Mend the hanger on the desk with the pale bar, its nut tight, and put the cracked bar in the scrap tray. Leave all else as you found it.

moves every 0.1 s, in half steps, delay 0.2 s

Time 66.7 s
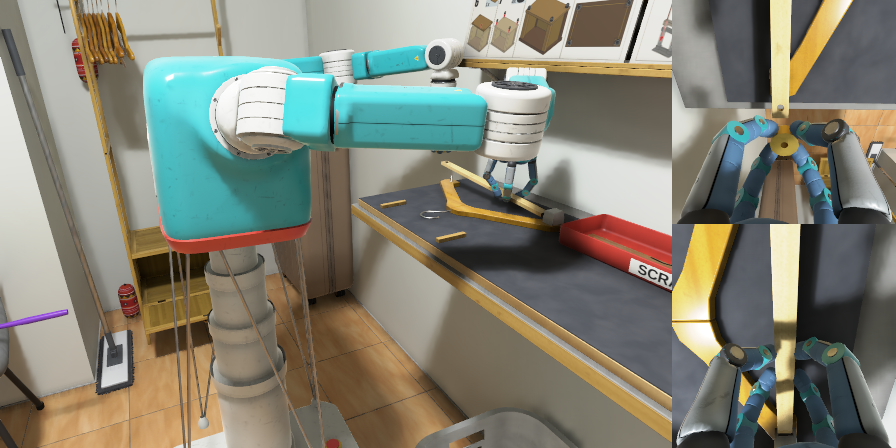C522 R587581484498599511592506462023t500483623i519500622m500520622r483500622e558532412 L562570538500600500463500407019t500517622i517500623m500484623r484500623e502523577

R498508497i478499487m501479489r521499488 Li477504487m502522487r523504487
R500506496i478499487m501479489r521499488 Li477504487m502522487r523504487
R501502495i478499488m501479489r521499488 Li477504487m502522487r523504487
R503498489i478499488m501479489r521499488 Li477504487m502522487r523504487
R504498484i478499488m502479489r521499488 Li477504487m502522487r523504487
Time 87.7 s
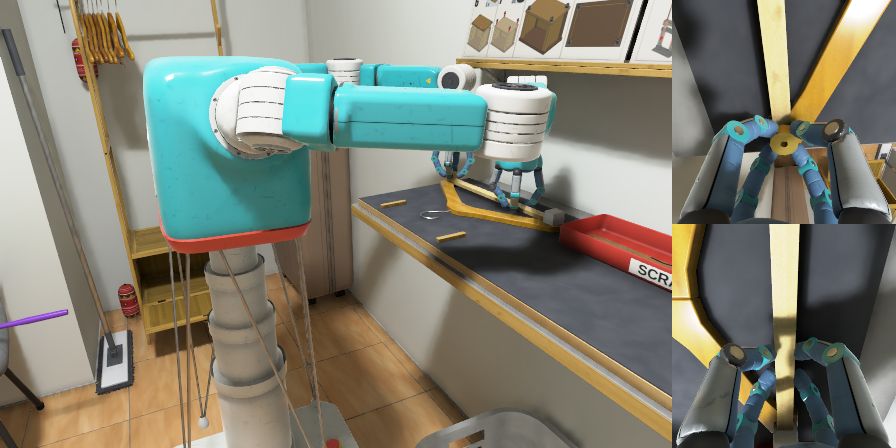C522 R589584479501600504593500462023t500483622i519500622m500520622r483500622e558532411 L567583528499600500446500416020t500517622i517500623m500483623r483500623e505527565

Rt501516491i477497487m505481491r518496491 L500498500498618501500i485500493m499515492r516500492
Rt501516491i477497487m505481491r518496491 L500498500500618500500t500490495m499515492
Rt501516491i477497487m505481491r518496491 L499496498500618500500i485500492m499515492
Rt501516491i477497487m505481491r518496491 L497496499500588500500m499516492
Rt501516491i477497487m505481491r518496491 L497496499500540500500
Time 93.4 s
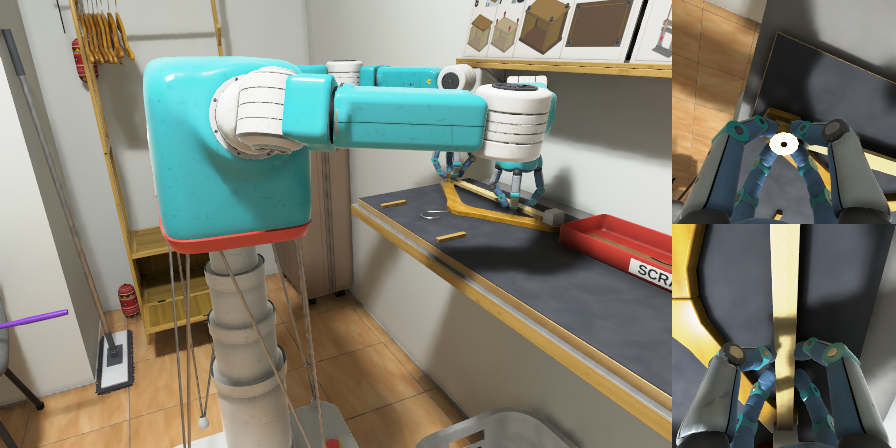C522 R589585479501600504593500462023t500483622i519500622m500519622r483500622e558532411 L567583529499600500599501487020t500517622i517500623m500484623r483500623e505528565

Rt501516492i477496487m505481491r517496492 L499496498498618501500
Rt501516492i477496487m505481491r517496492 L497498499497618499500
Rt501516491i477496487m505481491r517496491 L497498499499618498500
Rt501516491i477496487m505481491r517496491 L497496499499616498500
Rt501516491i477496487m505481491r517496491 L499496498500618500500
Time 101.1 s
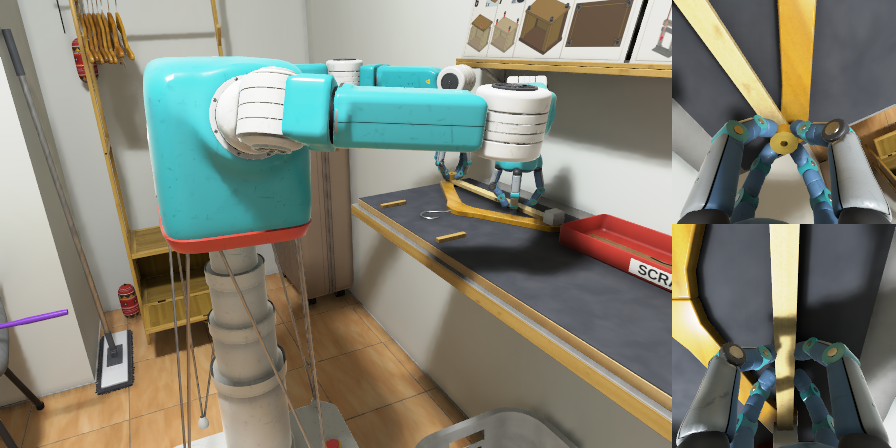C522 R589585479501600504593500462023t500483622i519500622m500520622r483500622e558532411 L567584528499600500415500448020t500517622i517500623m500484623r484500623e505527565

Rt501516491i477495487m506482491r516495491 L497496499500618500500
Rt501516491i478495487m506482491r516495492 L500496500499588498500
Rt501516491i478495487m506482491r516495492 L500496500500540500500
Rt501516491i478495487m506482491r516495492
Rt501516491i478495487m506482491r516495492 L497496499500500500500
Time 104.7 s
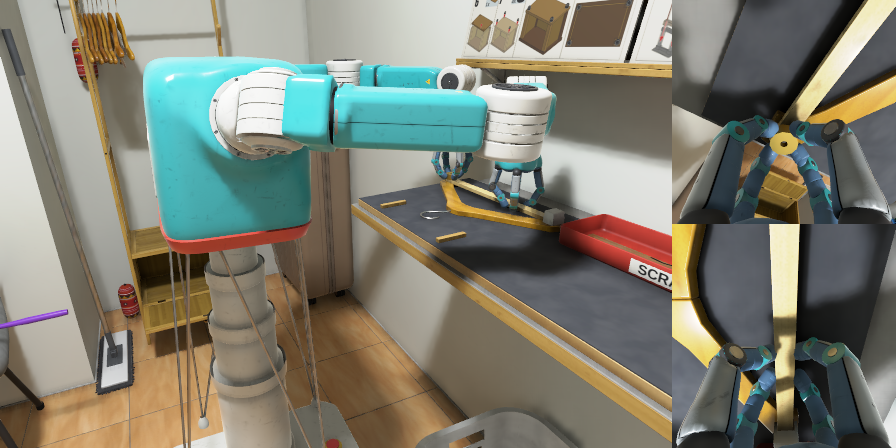C522 R589585479501600504593500462023t500483622i519500622m500520622r483500622e558532411 L567584528500600500512500401019t500516622i516500623m500483623r484500623e505528565

Rt501516491i478495487m506482491r516494492 L499496498500552500500m500522487
Rt501516491i478495487m506482491r516494492 L497496499500552500500
Rt501516491i478495487m506482491r516494492 L497496499500550500500
Rt501516491i478495487m506482491r516494492 L499496498498550501500t500484491i477500485m500525485r525500485
Rt501516491i478495487m506482491r516494492 L499496498498550501500t500482489i474500482m500528482r527500482
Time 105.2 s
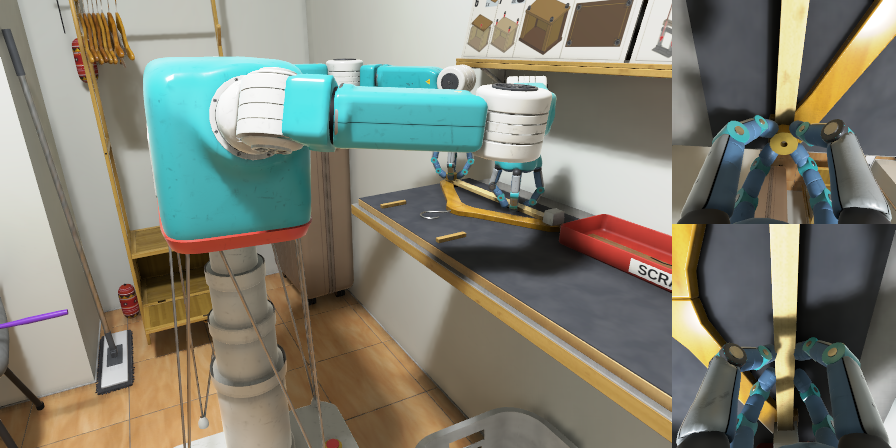C522 R589585479501600504593500462023t500483622i519500622m500520622r483500622e558532411 L567584528499600500465500406020t500516622i516500623m500483623r484500623e505527565

Rt501516491i478495487m506482491r516494492 L497496499499552498500t500481488i472500480m500530480r530500480
Rt501516491i478495487m506482491r516494492 L497496499499552498500
Rt501516491i478495488m506482491r516494493 L500496500500550500500
Rt501516491i478495488m506482491r516494493 L499496498500542500500
Rt501516491i478495487m506482491r516494492 L497496499500486500500
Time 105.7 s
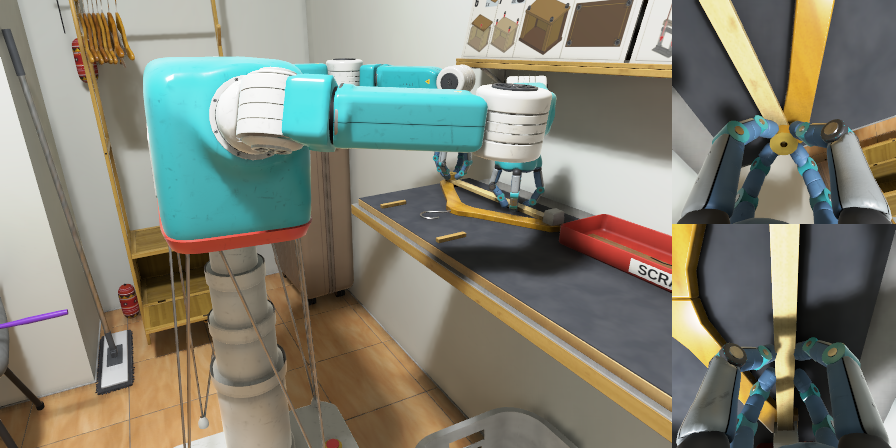C522 R589585479501600504593500462023t500483622i519500622m500519622r483500622e558532411 L567584528499600500426499433019t500516622i516500622m500483623r484500623e505527566

R497496499t501516491i478495487m506482491r516494492
Rt501516491i478495487m506482491r516494492
Rt501516491i478495487m506482491r516494492
Rt501516491i478495487m506482491r516494492
Rt501510495i486497493m503489495r510497496 Lt500488494i482500490m500519490r519500490
Rt500502499i497499499m501498499r502499499 Lt500498499i497500499m500504499r504500499
Rt500499500i501500500m500501500r499500500 L497496499500498500500t500501500i501500500m500499500r499500500
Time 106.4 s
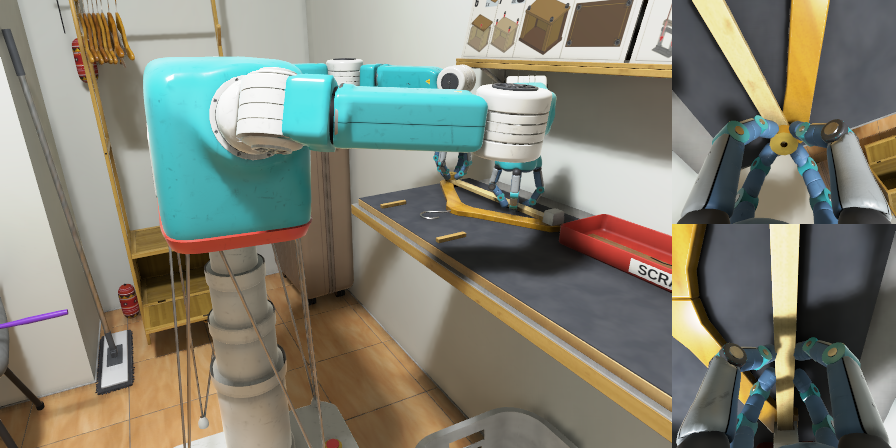C522 R589584479501600504593500462024t500483622i520500622m500520622r483500622e558532411 L567584528499600500427499432020t500516622i516500622m500483623r483500623e505527565

Rt500498500i502500500m500502500r498500500 Lt500502500i502500500m500498500r498500500
R500492500t500497500i503500500m500503500r497500500 L499492498t500503499i503500499m500497499r497500499
R500478500t500493500i506500500m500506500r493500500 L499478498t500506500i506500500m500493500r493500500
R493458497t500483500i516500500m500516500r482500500 L493458497t500515501i514500501m500485500r485500500
R483436491t500483500r483500500 L483436494t500516501i517500501m500483500r483500500
R465424484t500489500i510500500m500509500r488500500 L463426485r487500500
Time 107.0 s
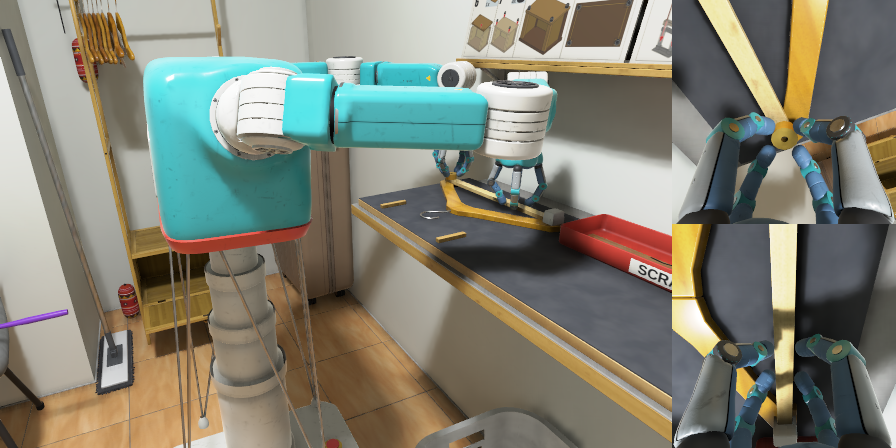C522 R589582479501600504593500462036t500476623i525500623m500526622r477500623e558531411 L567581528499600500428499431032t500523622i522500623m500478623r478500623e505526565

R433428470 L431430471t500506500
R411436460 L409438461
R408448459 L406448460
R420458464 L418458465500500500500
R440468473 L441468475
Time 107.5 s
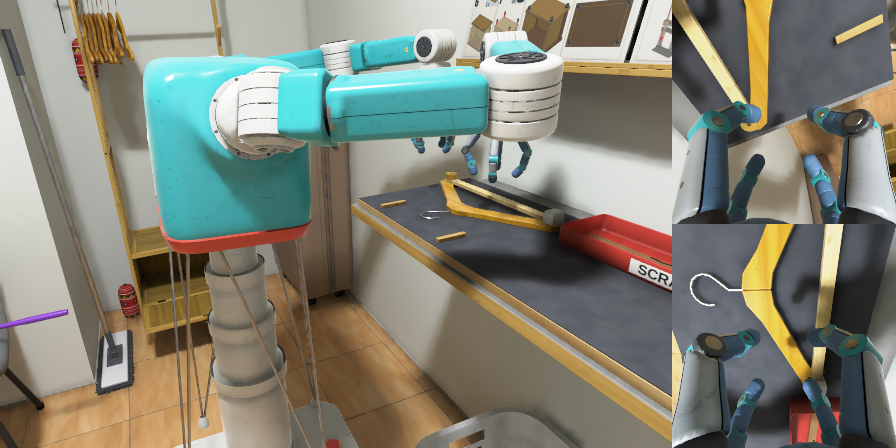C522 R573564472502600504593500462061t500462623i538500623m500537622r462500623e557523402 L551563521500600500428500431061t500537623i537500623m500463623r463500623e503517573

R461478481 L460478484
R482488492 L480490493
R495496499
L499498498
hold
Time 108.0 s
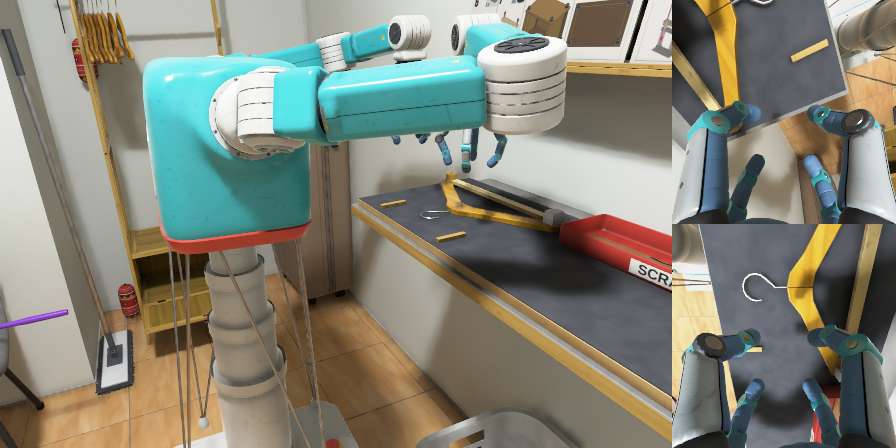C522 R561558466502600504593500462061t500462623i538500623m500537622r462500623e555519394 L539557517500600500428500431062t500538623i537500623m500462623r463500623e501513577

hold
hold
hold
hold
hold
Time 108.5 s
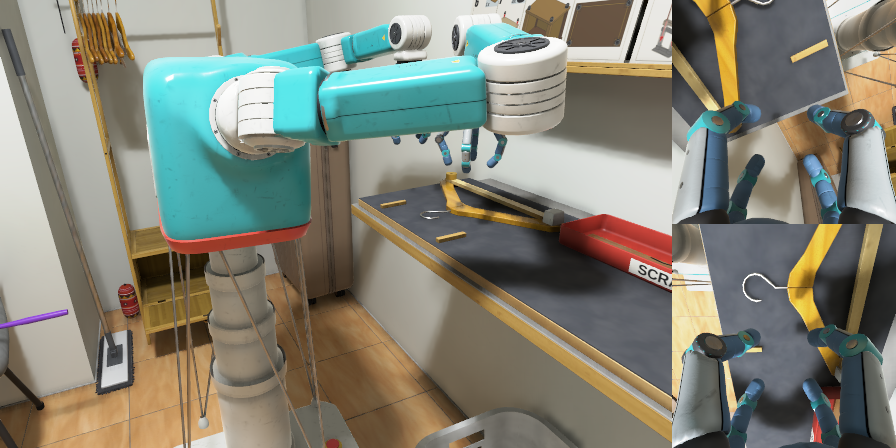C522 R561558467502600504593500462061t500462623i538500623m500537622r462500623e555519394 L539558516499600500428499431062t500538623i537500623m500462623r463500623e501513576

hold
hold
hold
hold
hold
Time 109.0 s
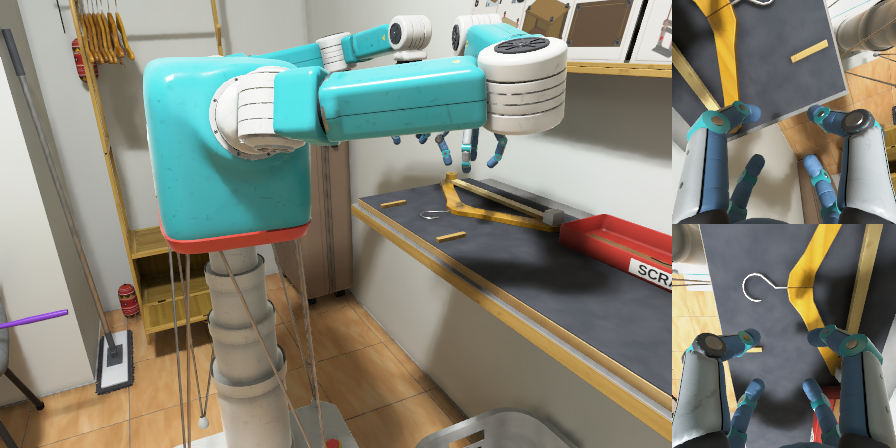C522 R561558467502600504593500462061t500462623i538500623m500537622r462500623e555519394 L539558516499600500428499431062t500538623i537500623m500462623r463500623e501513576

done
